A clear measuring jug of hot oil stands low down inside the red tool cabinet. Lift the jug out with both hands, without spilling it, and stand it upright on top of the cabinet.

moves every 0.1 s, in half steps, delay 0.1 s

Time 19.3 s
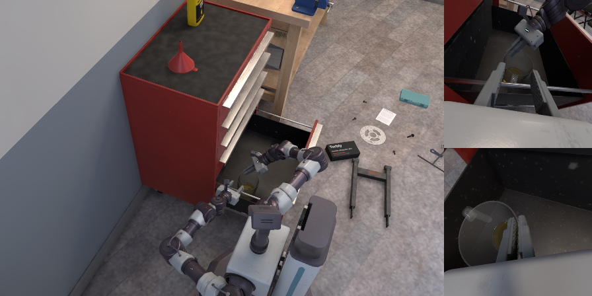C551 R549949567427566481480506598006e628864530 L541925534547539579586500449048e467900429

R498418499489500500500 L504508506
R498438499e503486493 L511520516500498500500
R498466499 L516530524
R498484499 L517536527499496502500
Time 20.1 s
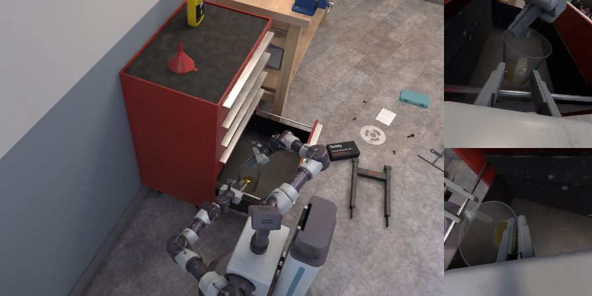C551 R548934567427565477480511597006e629860528 L545933541545540580587500451048e474905434

L500498500
R501496498498500499500
hold
hold
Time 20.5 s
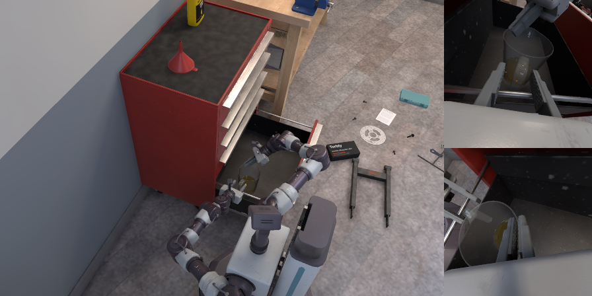C551 R548934567427565477480512597006e629860528 L545933541544540580588500452048e474905434

hold
hold
L498498499
hold
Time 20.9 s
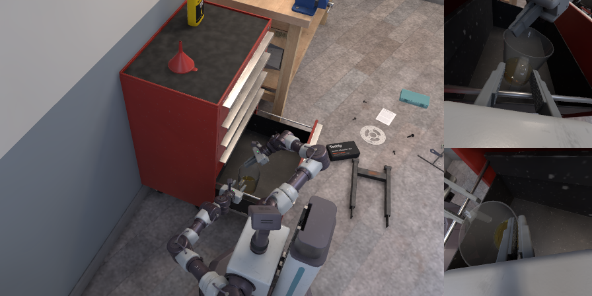C551 R548934567427565477480512597006e629860528 L545933541544540580588500452048e474905434

hold
hold
L506498496502500501460
R500494500 L509498495502500501460
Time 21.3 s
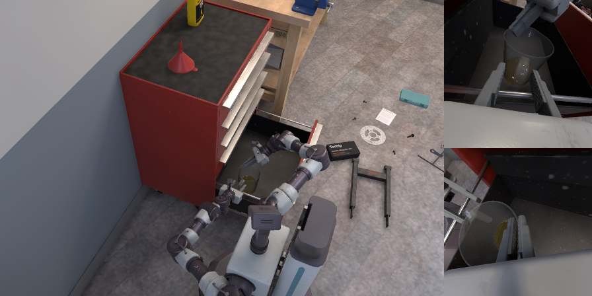C551 R548934567427565477480512597006e629860528 L545933541544540580588500452048e474905434

R501488503511500500500 L507498494500500500460
R500484504521502502500 L502496496500500500460
R501484503516502503500 L501496498500500500465
hold
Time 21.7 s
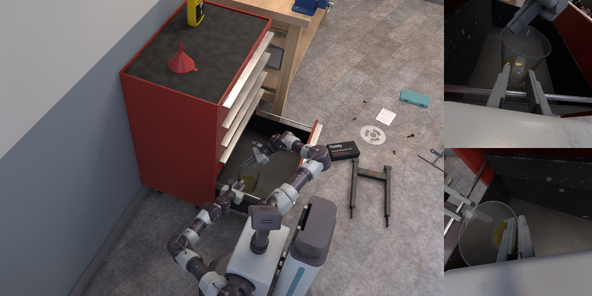C551 R548933568427566483480502598006e631858525 L546933540544540581588500452024e474905434

hold
R500496500500502500500
hold
hold
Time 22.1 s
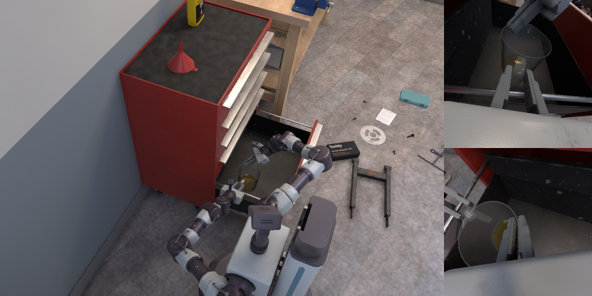C551 R548933568427567483479502598006e631858526 L546933540544540580587501451023e474905434

hold
R500492500
R500488500e503498499 L501492498e503496499
R500480500e503490499 L501484498e503488499
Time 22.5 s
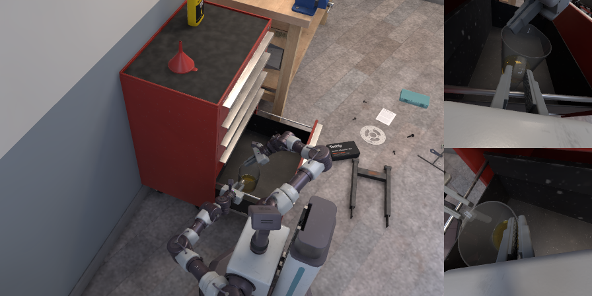C551 R548932568427567483479502598006e631858526 L546933540545539580587501451023e474905434

R500472500e503482499 L501476498e503480499
R502466501e503474499 L501470498e502474501
R500458500e503468499 L499462497e502466501
R500452500e503462497 L499454497e502458501
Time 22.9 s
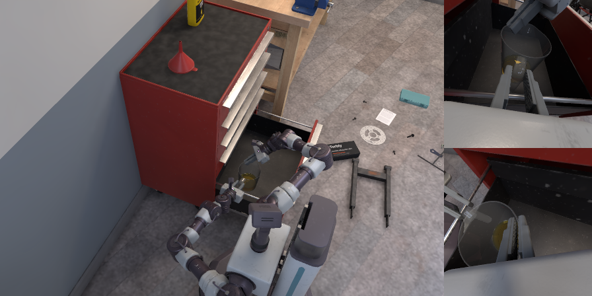C551 R548927568427567483479502598006e631852526 L546928540544539580587501451023e474899434

R500444500e503458497 L499448497e501454503
R502444501e503458497 L501448498e501454503
R502448501e503460497 L501450498e501456503
R502454501e503462499 L500456500e502460501
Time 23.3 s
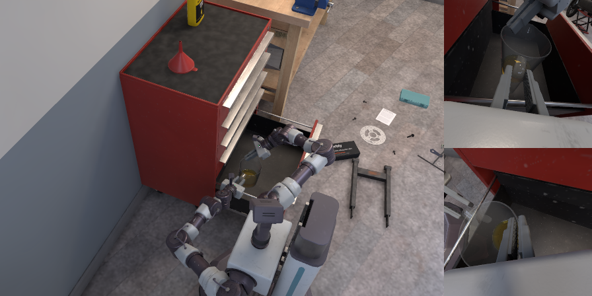C551 R548917568427567483479502598006e631843525 L546918540545540580587501451023e474889434

R500456500e503464499 L501460498e502462501
R500458500e502466501 L499462497e503464499
R500452500e503460499 L499454497e502458501
R500452500e503460499 L500454500e502458501
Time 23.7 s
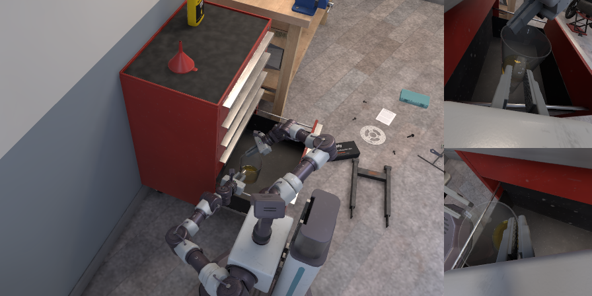C551 R548909568427567483479502598006e631834525 L546910540545539580587501451023e474881434

R502454501e503462499 L501458498e502460501
R500456500e503464499 L501460498e503462499
R500452500e503460499 L499456497e502460501
R500456500e503462499 L499458497e502462501
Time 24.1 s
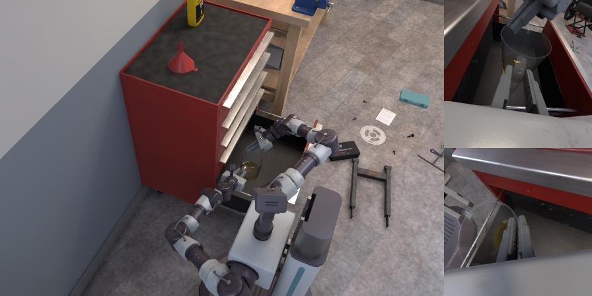C551 R548900568427567483479502598006e631826525 L546901540545539580587501451023e474872434

R500456500e503464499 L501460498e502462501
R502456501e503464499 L501460498e504462502
R500452500e503462499 L501456498e502460501
R500452500e503464499 L499456497e502460501
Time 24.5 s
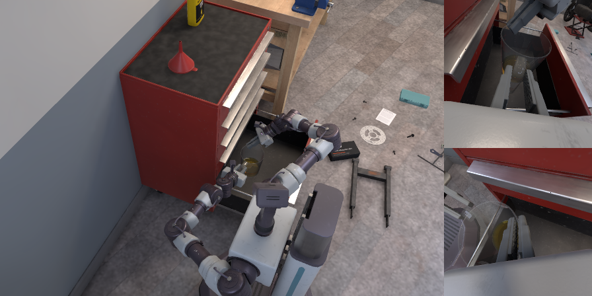C551 R548892568427567483479502598006e631818525 L546893540545539580587501451023e474864434

R500456500e503466499 L499460497e502462501
R500456500e503466499 L501460498e502462501
R500460500e503466499 L501462498e504464502
R501456498e503464499 L501460498e504464502
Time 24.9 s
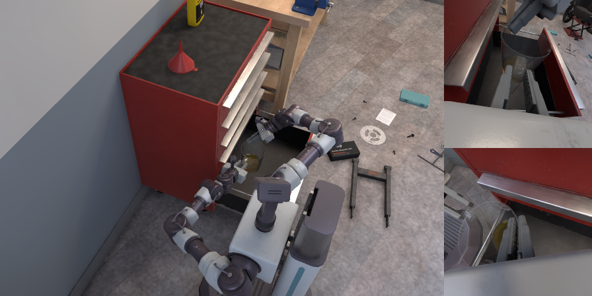C551 R548884568427567483479502598006e631810525 L546885541545539580587501451023e474856434

R503456499e503464499 L501458498e504462502
R501454498e503462499 L501456498e502460501
R500456500e502464501 L499458497e502460501
R500452500e503462499 L499456497e502460501
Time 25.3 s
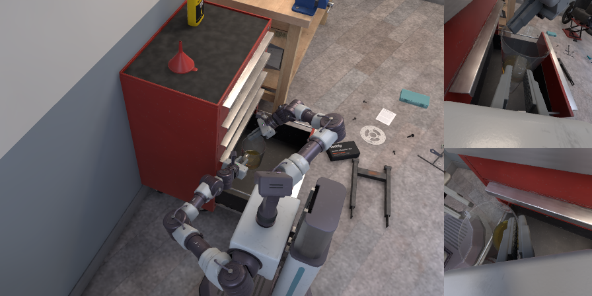C551 R548876568427567483479502598006e631802525 L546877541545540580587501451023e474848434

R500452500501504503500e503462499 L501456498499498497500e504460502
R503452499e503460499 L501454498e504458502
R501450498e502458501 L501452498e504456502
R500448500e500458500 L501450498499496497500e504454502
